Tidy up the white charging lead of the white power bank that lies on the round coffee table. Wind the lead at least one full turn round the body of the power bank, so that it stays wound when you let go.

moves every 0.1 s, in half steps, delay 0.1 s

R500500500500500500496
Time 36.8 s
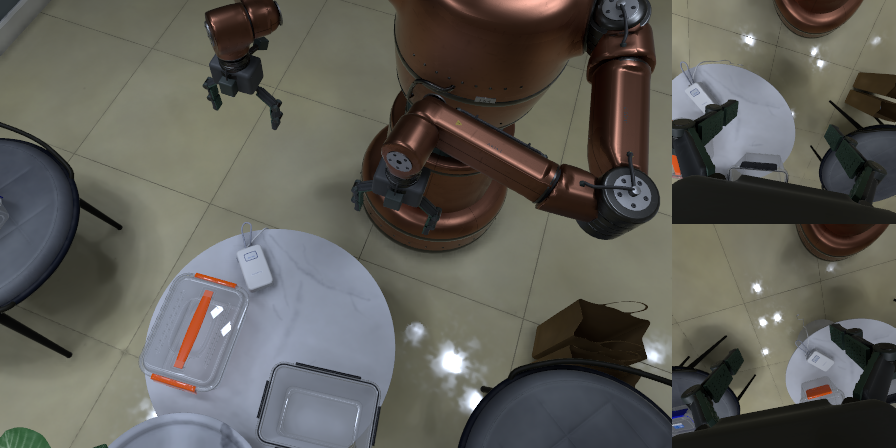C563 R447747447500600500594500465138e433682536 L531747382500600500594500465138e618691362

R500506490500496500500
R500516474498492500491
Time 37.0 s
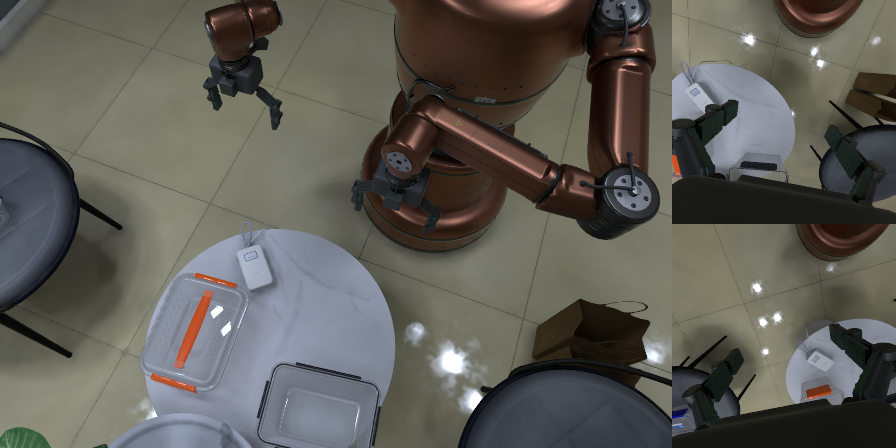C563 R447748447500600500594500465135e433682536 L531747381500600500594500465138e618691362

R501528458496486502500
R501536446496482502500
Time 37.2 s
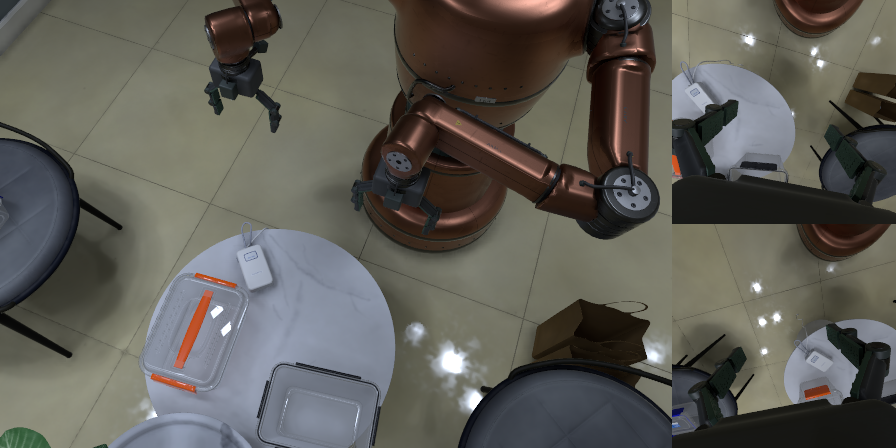C563 R447749445500600500594500467128e433680534 L531747382500600500594500465138e617691362

R503540440494480502492
R495534448494482502500e495436442 L502498500
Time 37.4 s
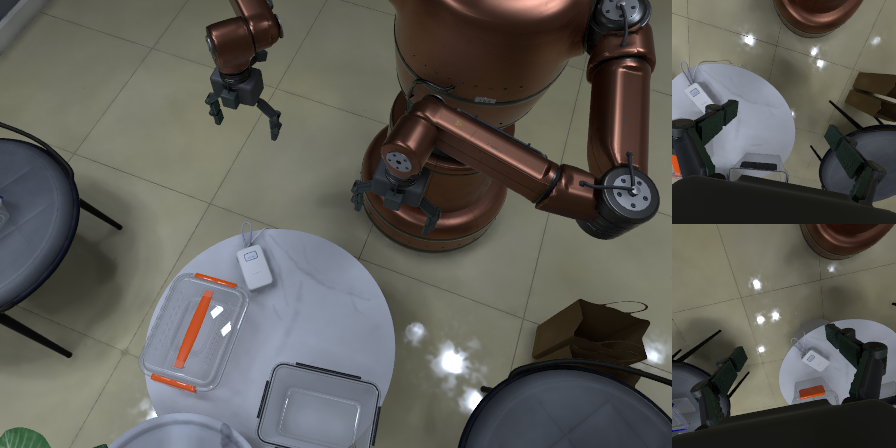C563 R447752440499600499596500472127e432675530 L531747382500600500594500465138e617691362

R495530454494486500500e484544470
R497528458494486500500e478616484
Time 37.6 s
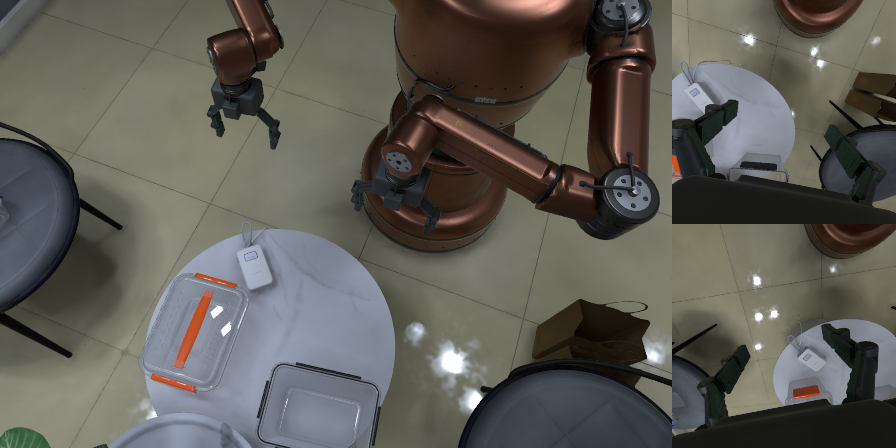C563 R447755436499600498597501477120e432666524 L531747381500600500594500465138e617691362

R501530456496486500500e480634480
R503528458496486502500e488604472
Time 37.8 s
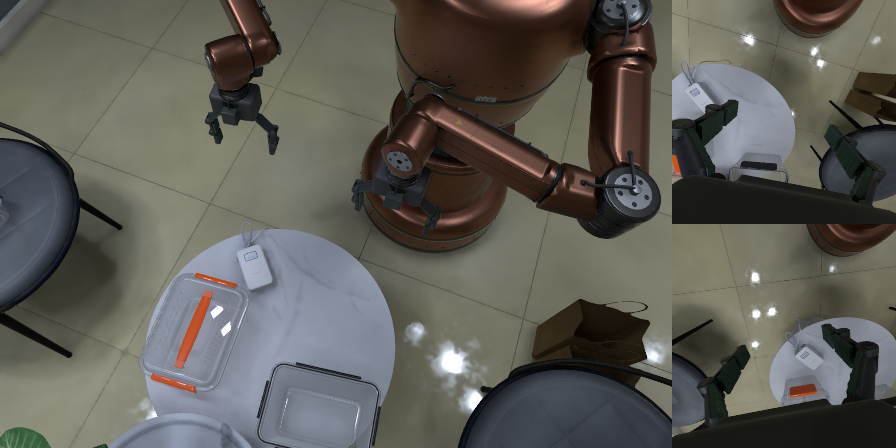C563 R446757433500600496598500480120e430674523 L531747382500600500594500465138e618691362

R503524458496488502492e492580474 L502500500
R501534448496482500500e495582460
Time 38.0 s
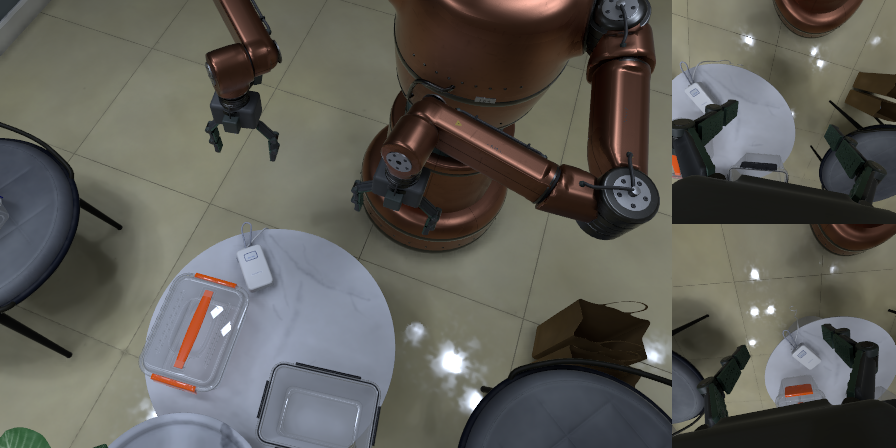C563 R447759430499600496599500484120e429684521 L531747381500600500594500465138e617691362

R499552426494476500485
R499568404492468500500 L500500500
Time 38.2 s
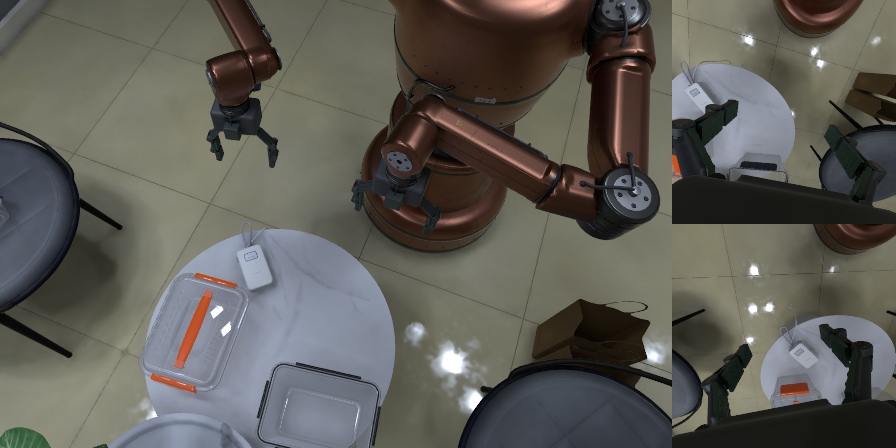C563 R447762426500600495599500489111e428690518 L531747382500600500594500465138e618691362

R500578390490464502493
R500582390490462502500
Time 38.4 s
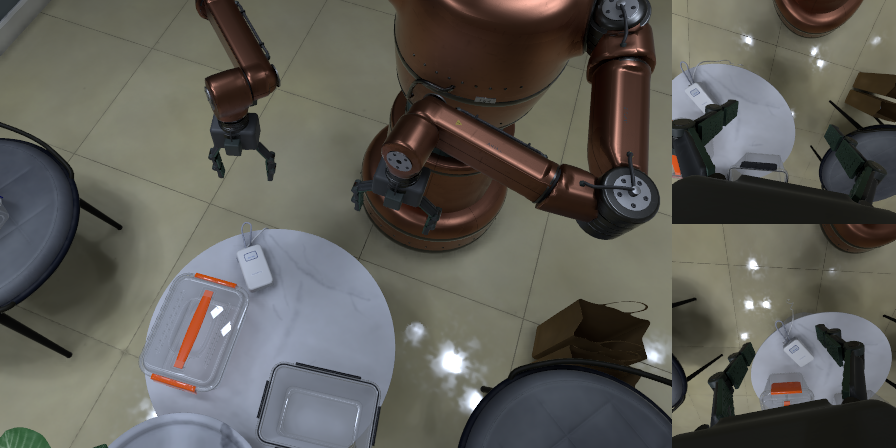C563 R446768418501600493600499497104e428698512 L531747382500600500594500465138e617691362

R498584390490462502500
R498588394490462500500
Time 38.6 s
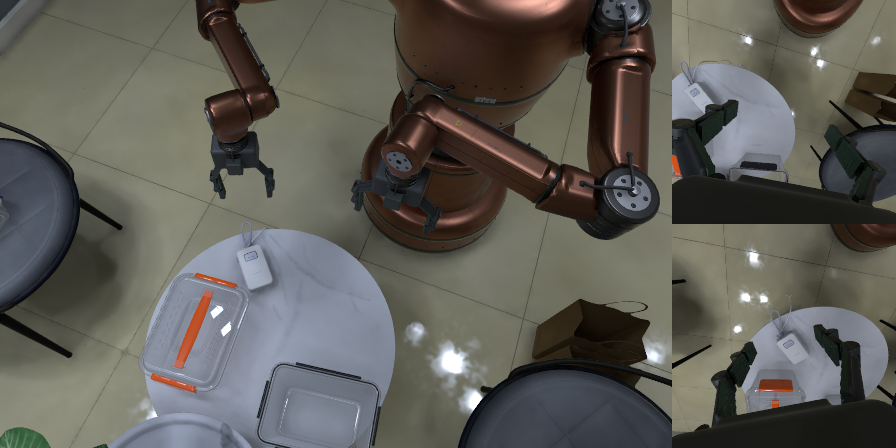C563 R446774409501600491600499508100e429707505 L531747382500600500594500465138e617691362

R498594398490462500500
R499592410490464498500
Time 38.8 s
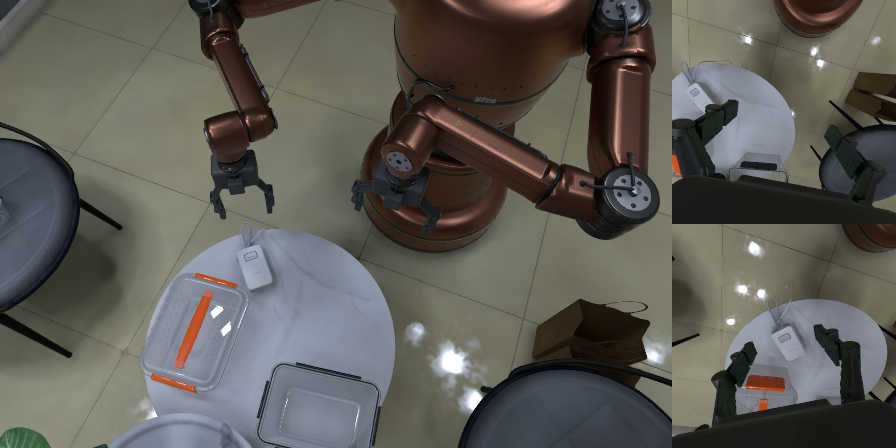C563 R446781401503599489598499519100e431714498 L531747382500600500594500465138e617691362

R499584424490468500500
R499570442490476500500
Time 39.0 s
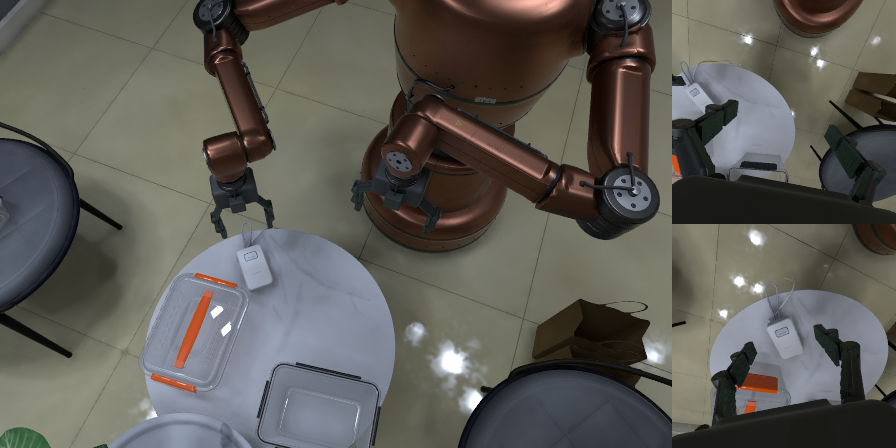C563 R446789393505599487596499529100e433719492 L531747382500600500594500465138e617691362

R497554460492482500500
R496536476
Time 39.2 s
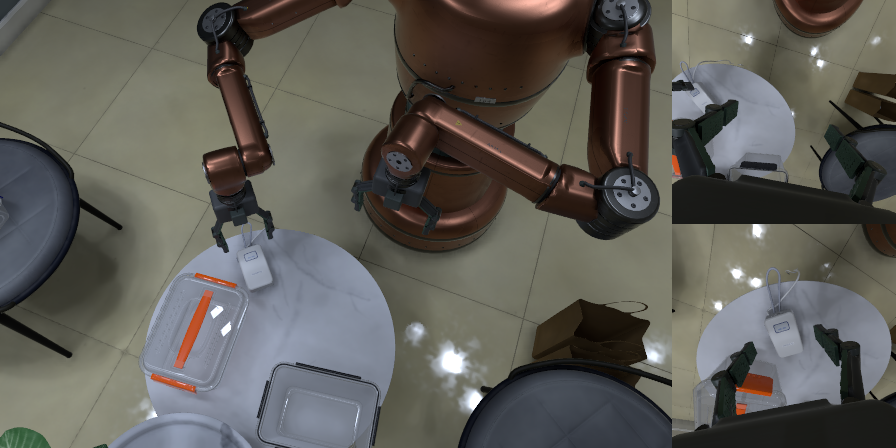C563 R446795388506599485594499535100e435723488 L531747382500600500594500465138e617691362

R498518488496494500500
hold
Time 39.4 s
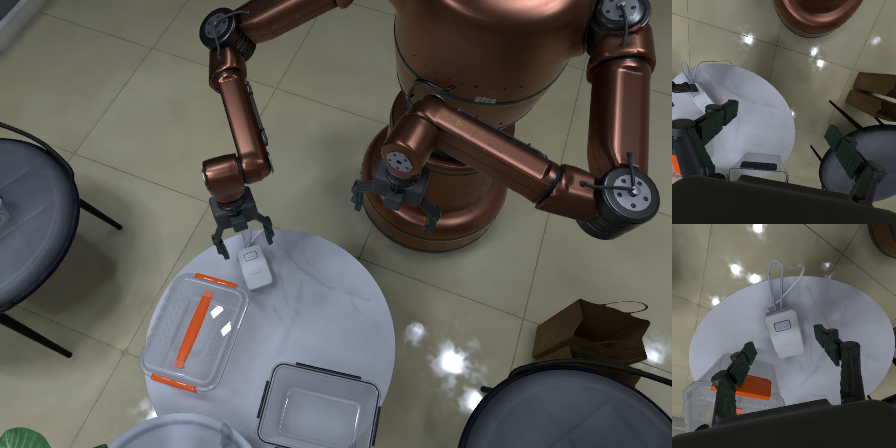C563 R446798386507599485592499538100e436725486 L531747382500600500594500465138e617691362

hold
hold
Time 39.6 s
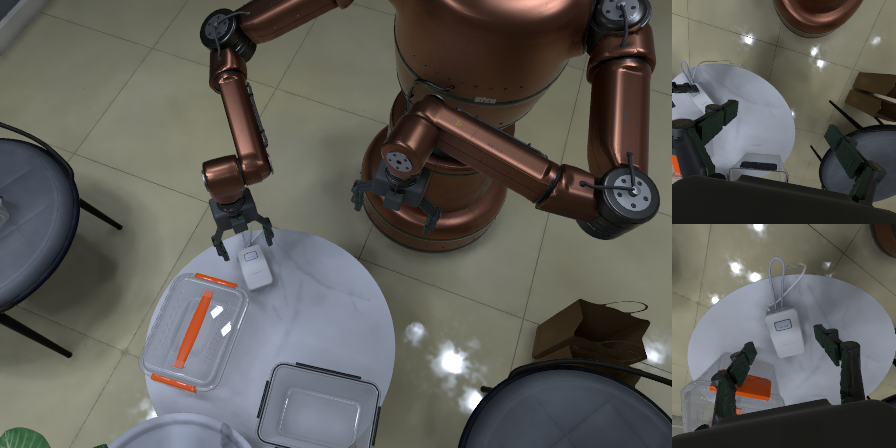C563 R446798386507598484592500539100e436725486 L531747382500600500594500465138e617691362

R500502500500500500497
R502512498
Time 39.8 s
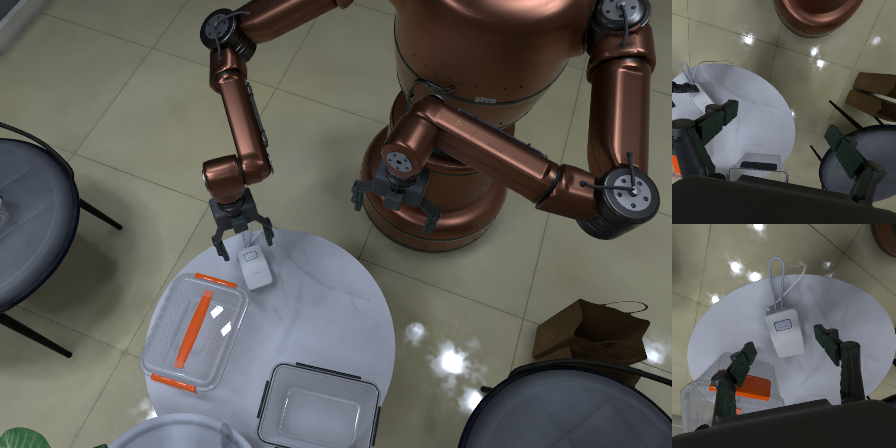C563 R446798386507598484592500539100e436726486 L531747382500600500594500465138e618691362

R502526494500500500492
R506546490
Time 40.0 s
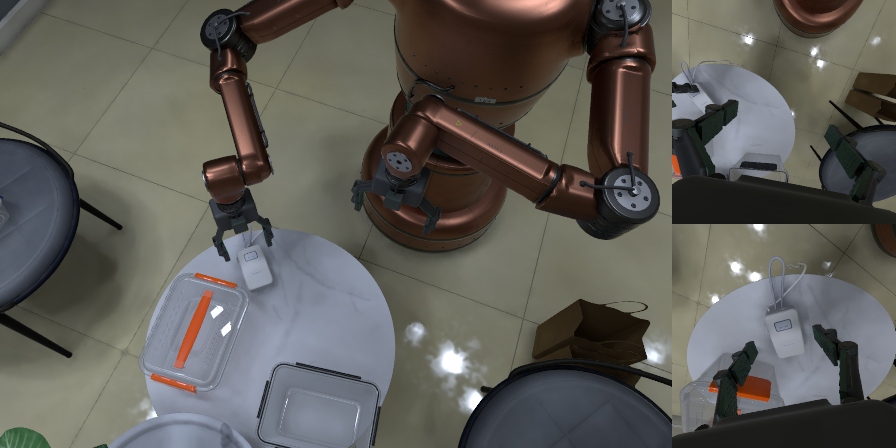C563 R446799386507598484592500539096e437726486 L531747382500600500594500465138e618691362

R506560488500500500493
R508566488
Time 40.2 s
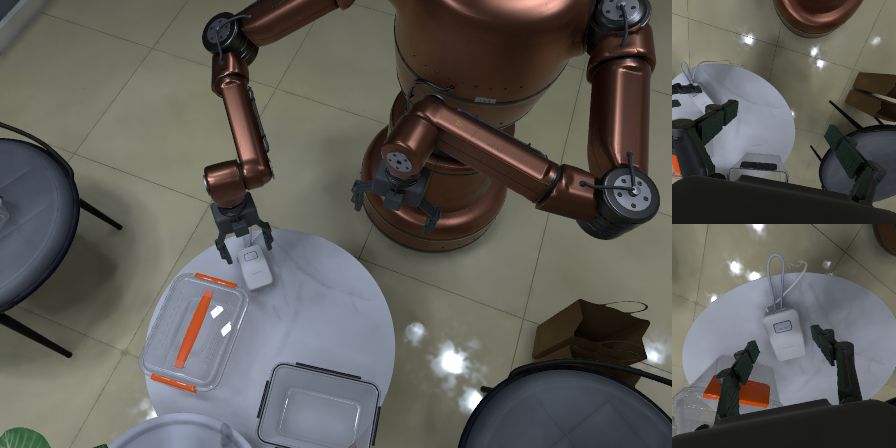C563 R446803385507598484592500539090e437727485 L531747382500600500594500465138e618691362

R508564488500500502497
R506556490
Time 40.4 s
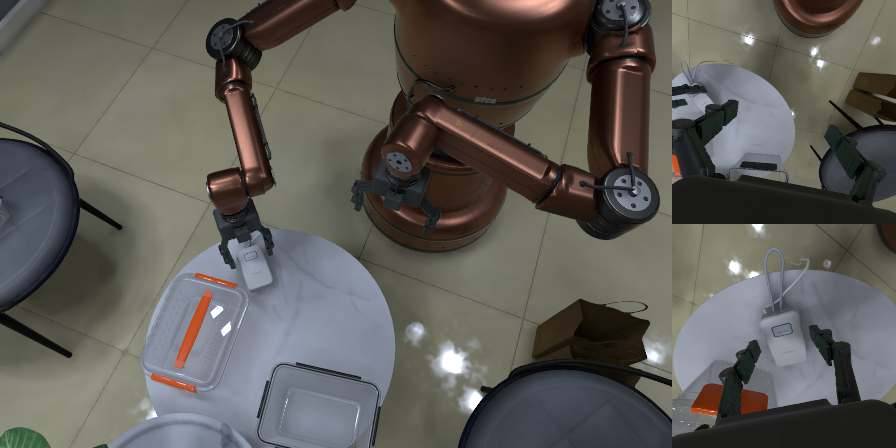C563 R447808384507598484592499539085e439730484 L531747382500600500594500465138e618691362

R504544492
R502526494
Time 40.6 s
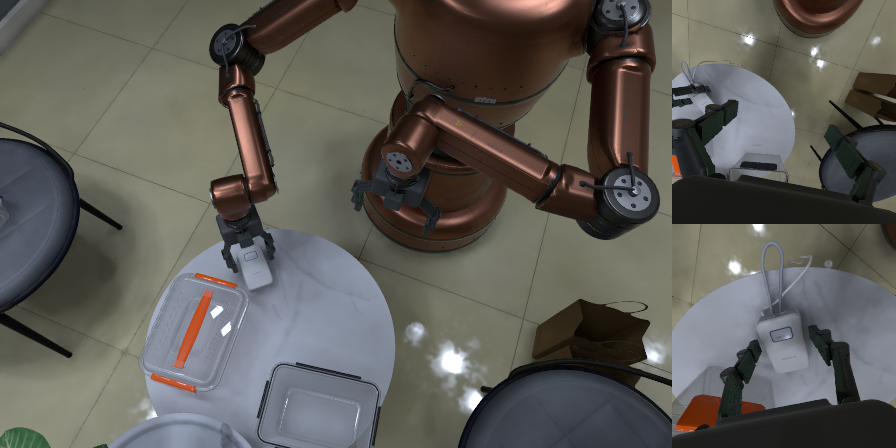C563 R447813383507599484592500539084e441732482 L531747382500600500594500465138e618691362

hold
hold
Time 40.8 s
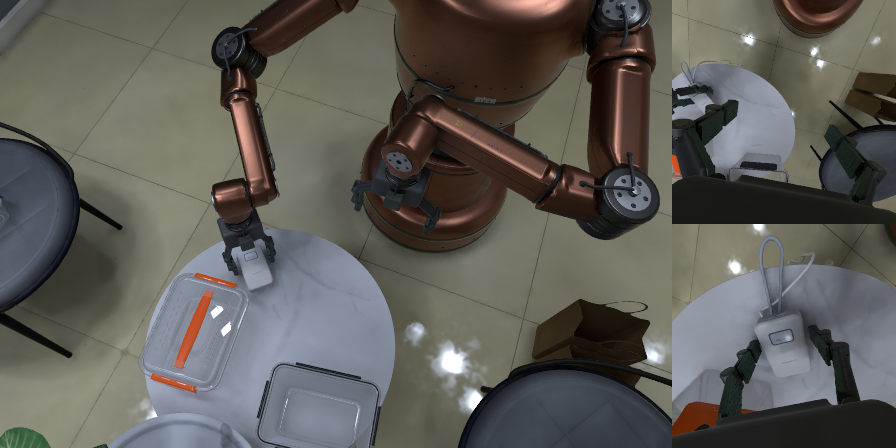C563 R448815383506599484592500539084e442734481 L531747382500600500594500465138e618691362

R502500500500500500471
hold
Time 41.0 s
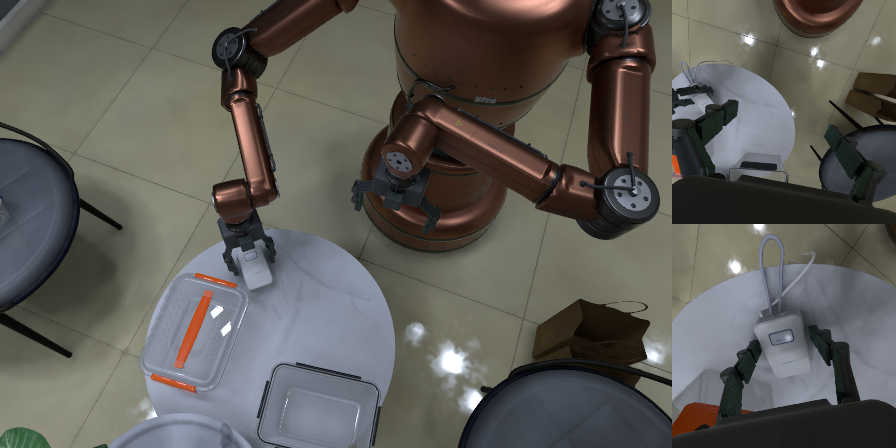C563 R448815383506599484592500539084e442734481 L531747382500600500594500465138e618691362

hold
R500498500
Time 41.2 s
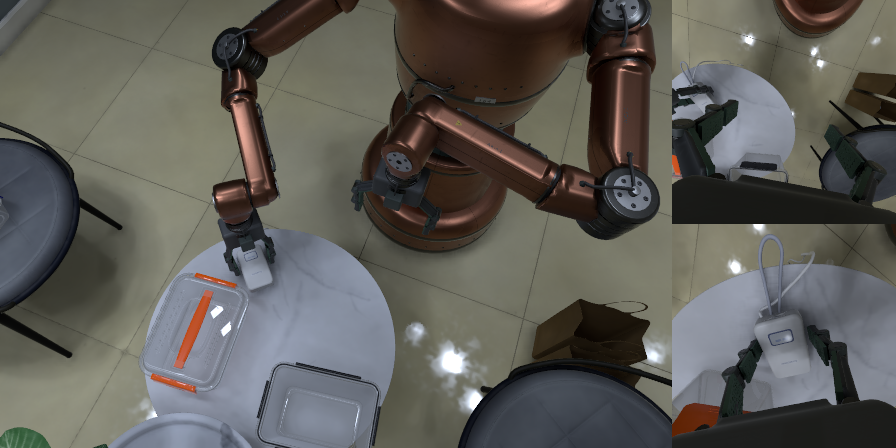C563 R448816383506599484592500539077e442734481 L531747382500600500594500465138e618691362

hold
hold
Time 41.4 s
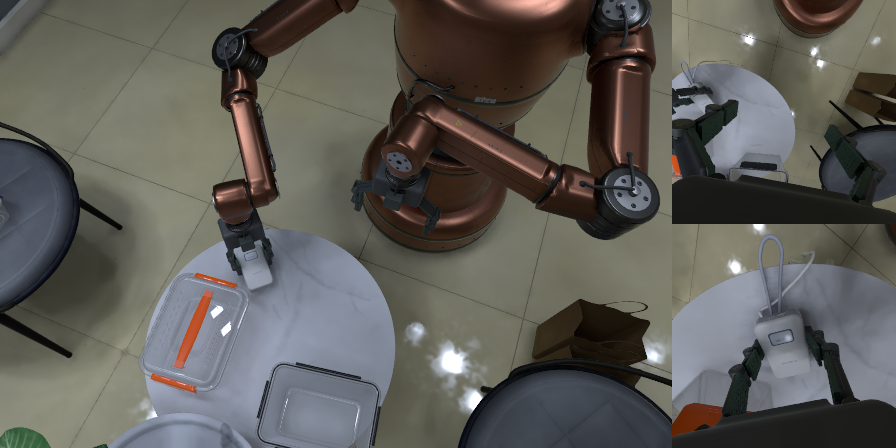C563 R448816383506599484592500539068e442734481 L531747382500600500594500465138e618691362

hold
hold
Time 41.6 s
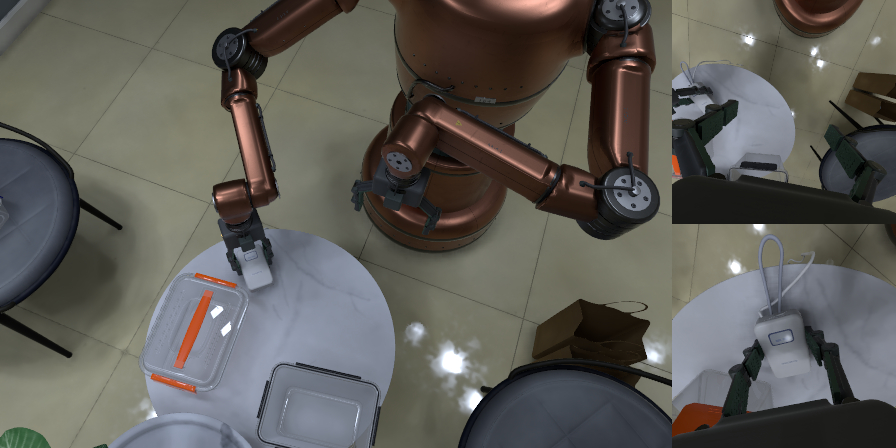C563 R448816383506599484592500539067e442734481 L531747382500600500594500465138e618691362

hold
hold
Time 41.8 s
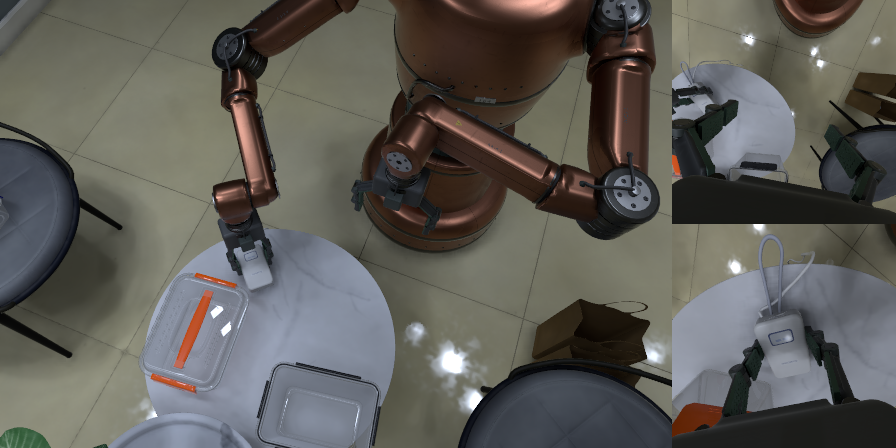C563 R448816383506599484592500539067e442734481 L531747382500600500594500465138e618691362

hold
hold
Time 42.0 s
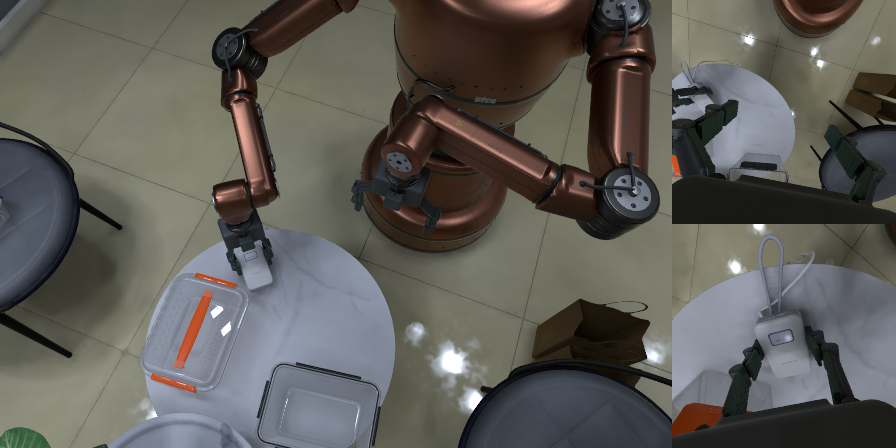C563 R448816383506599484592500539067e442734481 L531747382500600500594500465138e618691362

R500496500
hold
hold
